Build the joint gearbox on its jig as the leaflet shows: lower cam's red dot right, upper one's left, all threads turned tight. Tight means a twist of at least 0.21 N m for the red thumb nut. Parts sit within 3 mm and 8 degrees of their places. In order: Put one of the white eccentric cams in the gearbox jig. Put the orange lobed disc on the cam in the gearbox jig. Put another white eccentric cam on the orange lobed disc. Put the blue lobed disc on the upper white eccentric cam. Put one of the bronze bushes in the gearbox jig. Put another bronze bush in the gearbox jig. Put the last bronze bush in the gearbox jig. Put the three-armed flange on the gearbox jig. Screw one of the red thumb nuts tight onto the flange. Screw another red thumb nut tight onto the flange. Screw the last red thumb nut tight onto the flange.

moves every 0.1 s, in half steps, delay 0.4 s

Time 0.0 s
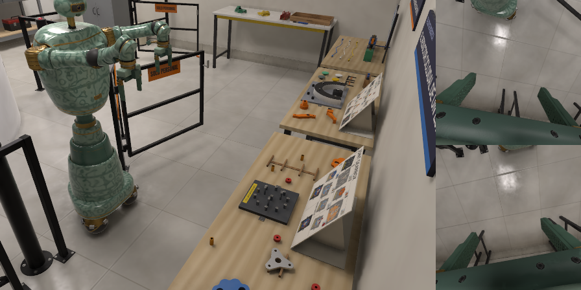C533 R407657592500600500541499591110e357631637 L426670714500600501545499589110e408628782

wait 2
L501500498498500499500
L503502495497500498500
R497498501 L504504493495500497500
R497498501 L506506490491500495500e498498503
L509506484490500494500e497498510
L512506482487502490500e498504508
L517508477485502490500e498506508
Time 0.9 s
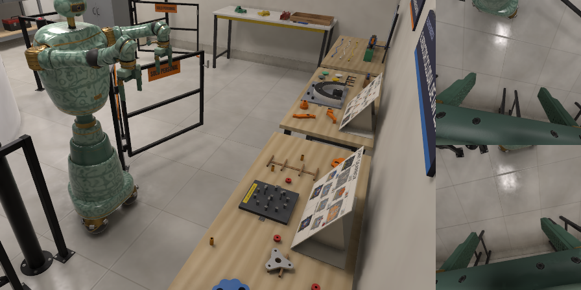C533 R407657592500600501541499591110e357631636 L426670712501600498545501589110e408629782

L520506472482504488500e497504510
L524504470479506484500e497506510
L526502466477508480500e496512516
L530498462474510477500e495512518
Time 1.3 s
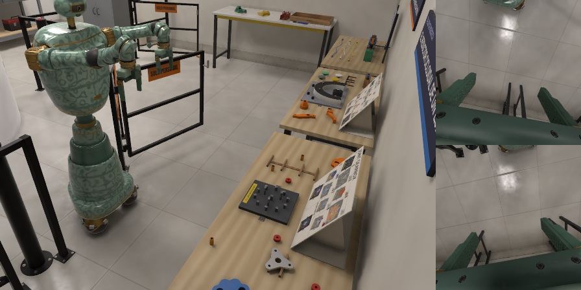C533 R407657592500600501541499591110e357631637 L429672708507599489546507589110e408629783

L534494459473512471500e495512518
L536486456470516467500e494506515
L537476454470522463500e494508515
L536464451470526456500e494510515
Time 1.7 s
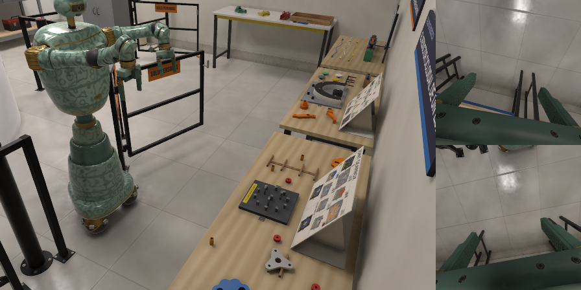C533 R407657592500600501541499591110e357631636 L435673701519594472553515584110e407631786

L533456452468528450500e493510517
L531442453470532442500e492508518
L525430455472534434500e493508517
L514420458475536429500e494510515
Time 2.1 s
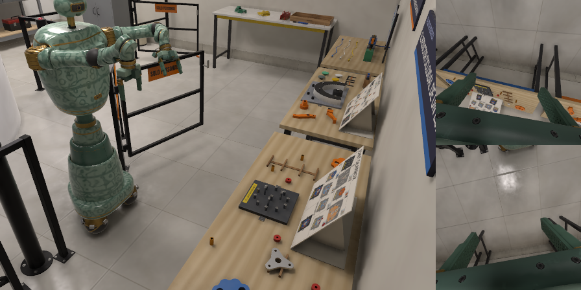C533 R407657592500600500541499591110e357631636 L444668690536577448569515571110e406633789

L503414461481538423500e495504509
L492414466486540419500e496502507
L477418471489540416500e497502505
L465430476495540415500e498502503
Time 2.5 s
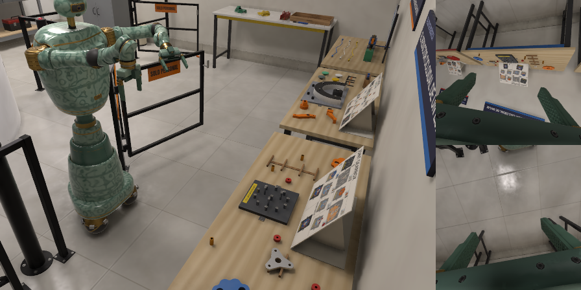C533 R407657592500600501541499591110e357631636 L449654680548543424587490549110e405634792

L452442480498540412500e498504503
L438462484503542412500
L429482488509544414500
L427504496513544415500
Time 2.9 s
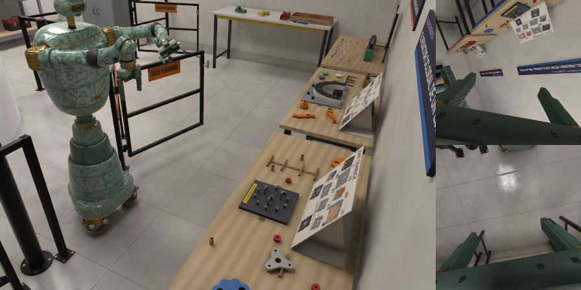C533 R407657592500600501541499591110e357631636 L445636673537509408576440525110e404633793

L426526502516544417500e499502502
L430548511521546420500e499502502
L440566522526546425500e499500502
L451578530529544427500e499500502
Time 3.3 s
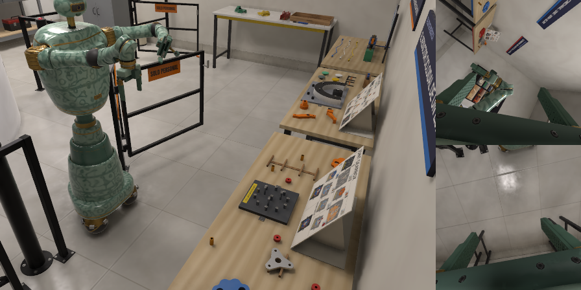C533 R407657592500600501541499591110e357631636 L430632670507499400527404503110e404633794

L463588539532544431500e499498502
L477594549535542437500e499500502
L491594557538540443500e500500500
L505592565541538447500e500498500
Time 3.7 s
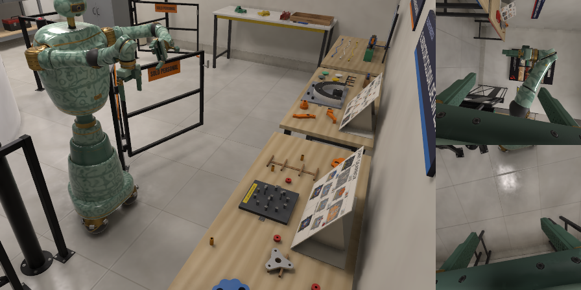C533 R407657592500600501541499591110e357631636 L417646675478522405466407487110e404634795

L516586571542534453500e500496500
L523578574542530457500e500496500
L531568577542526462500e500496500
L535556577542524466500e500496500
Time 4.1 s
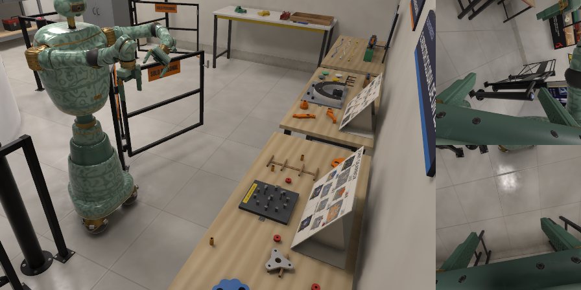C533 R407657592500600501541499591110e357631636 L415666687469557424425436482110e403634795

L536546575541520472500e500492496
L535538572539516476500e500496500
L535530570535514478500e500500500
L533524564533512482500e501500498
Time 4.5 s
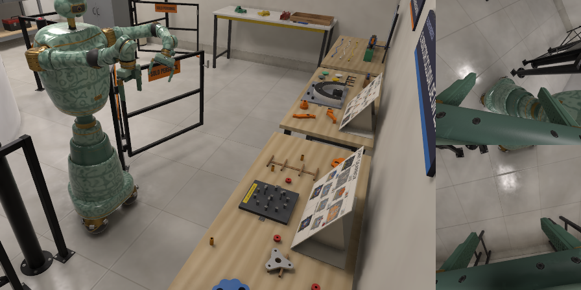C533 R407657592500600501541499591110e358631636 L422682704478585452407467486110e403633796

L531512556529508484500e500494500
L525510550527506485500e500500500
L522506542523506488500e501500498
L519502536518504492500e501498498
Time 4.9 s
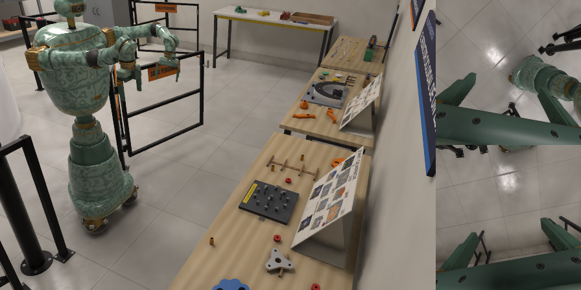C533 R407656592500600500541499591110e357631636 L430689719489597477401486490110e403633796

L513502530515502494500
L509500521512500495500
L507498513507500495500
hold
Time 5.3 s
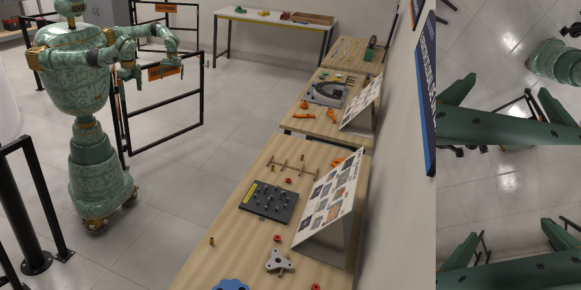C533 R407657592500600501541499591110e358631636 L435691729497600494400497493110e403633796

L499500502
hold
hold
hold
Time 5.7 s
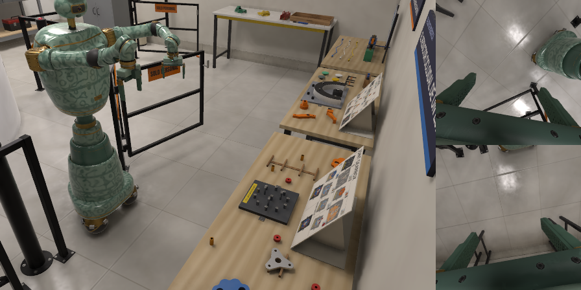C533 R407657592500600500541499591110e358631636 L437691732500600500400500494110e403632796

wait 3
L497498501
hold
hold
L500498500
R497498498
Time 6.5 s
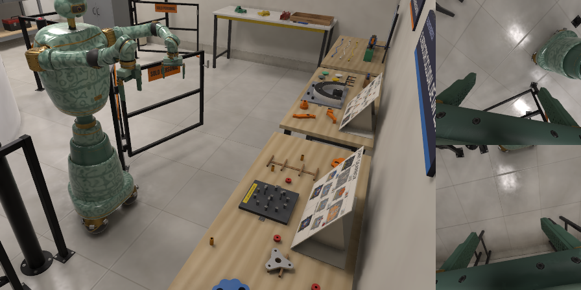C533 R407657592500600501541499591110e358631636 L436691732500600500400500494110e403632796

R495498493496502503500
R491498483491504504500
R485498473488506505500
R479496463484508507500
R474492456479508509500
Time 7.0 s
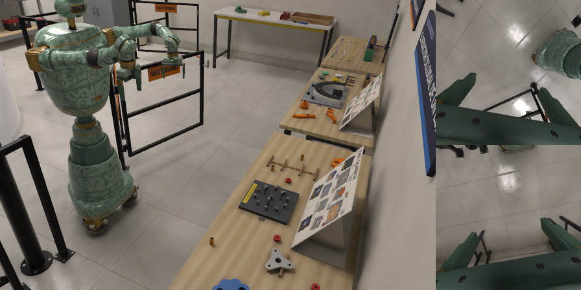C533 R406657592500600499541501591110e358631636 L437691732500600500400500494110e403632796

R469488449475510511500
R465484444472512514500e497516480
R461480439465514517500e496522482
R455476436462514520500e496524482
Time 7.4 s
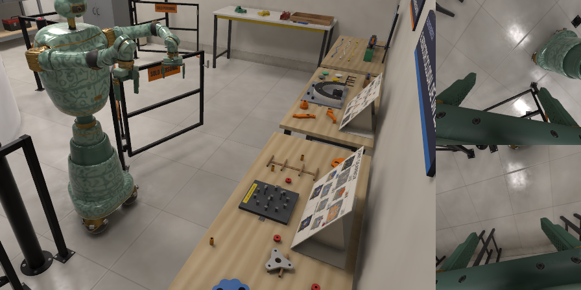C533 R402656584494599487546514588110e357633635 L437690732500600500400500494110e403632796

R453468437459516521500e496526479
R451460441455516523500e496526479
R450452445450516527500e493530480
R454444451446514527500e494534478
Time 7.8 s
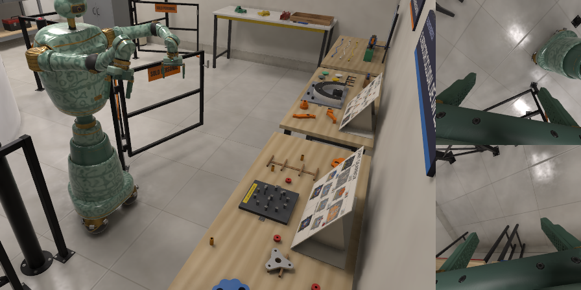C533 R394652571479591465551541576110e357637631 L437691732500600500400500494110e403632796

R460438462444514531500e489536478
R466434474440514533500e489538478
R476430486437512536500e488542477
R486430501436508538500e486544476
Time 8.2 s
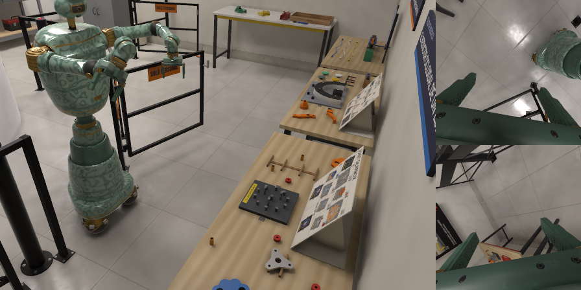C533 R383641558457566439547574548110e355643626 L437690732500600500400500494110e403632796

R498434520435506539500e481546476
R514442537431504542500e479550477
R520446555423506540500e474548472
R508438580401508530500e467548461
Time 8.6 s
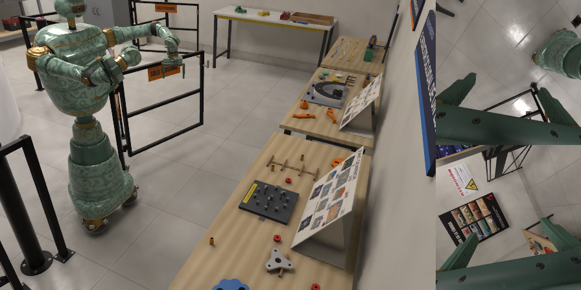C533 R378626555439519423525597503110e353652621 L437691732500600500400500494110e403632796

R485434606379508513500e457542449
R471448623369500501500
R471476630368492500500
R475506635371486506500
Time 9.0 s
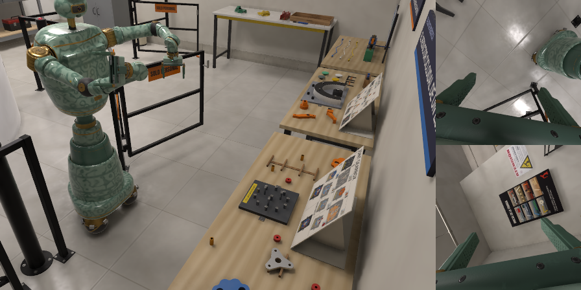C533 R381613568439455435497583445110e347662614 L437691732500600500400500494110e403632796

R482534636376484513500
R483554637384494516500
R482568636393514507500e458482452
R479584632399534488500e456464448
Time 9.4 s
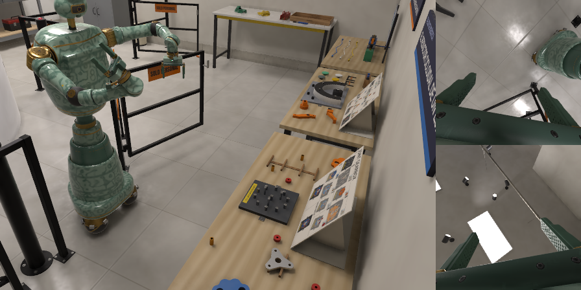C533 R376607596442418499502500400110e336668602 L437690732500600500400500494110e403632796

R477604615407546462500e460450448
R479624587414546436500e459442450
R483640548419536419500e457438453
R488648505423520407500e453436458
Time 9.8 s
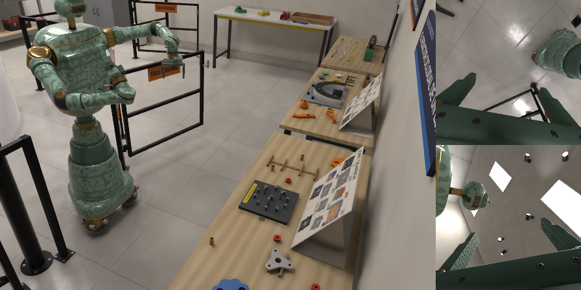C533 R372622626452441565496427432110e327664592 L437690732500600500400500494110e403632796

R490642465426502406500e454438463
R491630433428486412500e453444469
R491612413433474419500e453450474
R491590401438466431500e453456478
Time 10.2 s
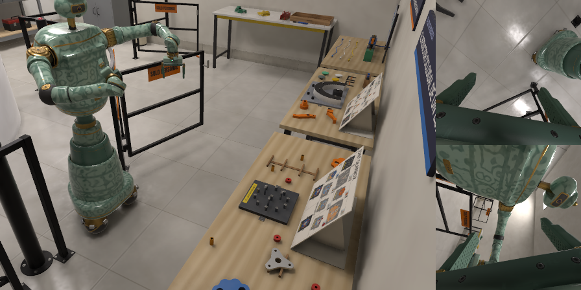C533 R369653638463516591439422489110e317652582 L437691732500600500400500494110e403632796

R491572397442460443500e459464484
R491554397447458452500e459470487
R491538401451458461500e458476488
R491526413456458471500e465478492
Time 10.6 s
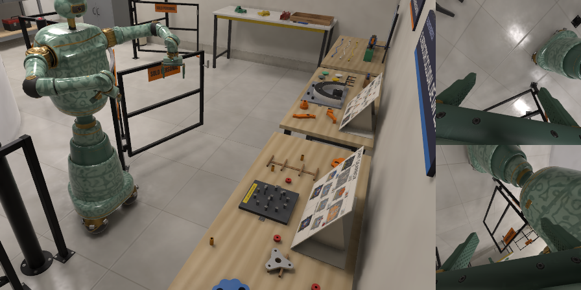C533 R366679620479575562404471503110e306642576 L437691732500600500400500494110e403632796

R492518424462462477500e469480494
R494510437467468482500
R494504449473474487500
R495502460480478491500
